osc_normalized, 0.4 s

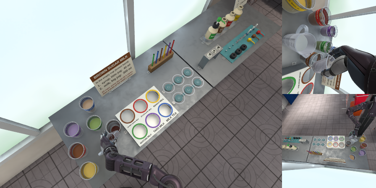R 582 -240 254, 37 -54 -75, 65 73 -21, 40, tips 12 17 107, 21 68 106, 2 70 105, -10 80 102, -24 80 90. Base. Camera 418 -322 1186, 34 -18 -93, -42 -91 2

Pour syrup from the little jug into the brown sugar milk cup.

[-0.390, 0.239, -0.004, 0.409, 0.163, -0.125, 0.39, 0.000, 0.000, 0.000, 0.000, 0.000, 0.000, 0.000, 0.000, 0.000, 0.000, 0.000, 0.000, 0.000, 0.000, 0.000, 0.000, 0.000, 0.000]
